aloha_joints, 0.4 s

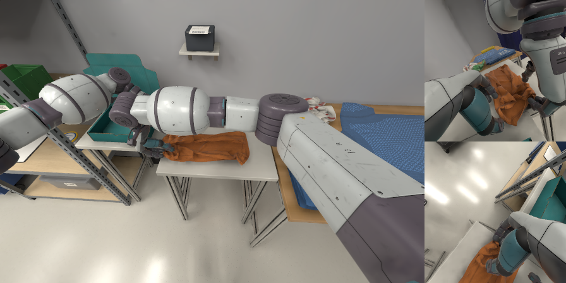R joints 104 0 -91 85 63 -90 -5, 643 207 45, 17 -64 -75, 13 77 -63, 50, tips 22 22 153, 30 93 155, 6 91 155. L joints 98 45 -76 69 127 -79 -75, 771 234 80, -18 -19 -96, 4 98 -20, 55, tips 21 -21 153, 30 -96 155, 5 -96 155. Torso joints 432. Base. Head 0 48. Camera 217 0 583, 67 0 -74, 0 -100 0
[1.705, 0.787, -1.325, 1.203, 2.213, -1.374, -1.305, 0.46, 0.021, -0.021, 0.153, 0.030, -0.096, 0.155, 0.005, -0.096, 0.155, 1.807, 0.001, -1.587, 1.475, 1.107, -1.563, -0.087, 0.42, 0.022, 0.022, 0.153, 0.030, 0.093, 0.155, 0.006, 0.091, 0.155, 0.432, 0.000, 0.000, 0.000, 0.001, 0.839]

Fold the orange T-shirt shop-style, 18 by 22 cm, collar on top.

[1.697, 0.770, -1.353, 1.208, 2.199, -1.346, -1.304, 0.46, 0.021, -0.021, 0.153, 0.030, -0.095, 0.155, 0.006, -0.096, 0.155, 1.798, -0.015, -1.592, 1.451, 1.100, -1.553, -0.092, 0.29, 0.021, 0.029, 0.153, 0.030, 0.084, 0.155, 0.006, 0.083, 0.155, 0.433, 0.000, 0.000, 0.000, 0.000, 0.839]
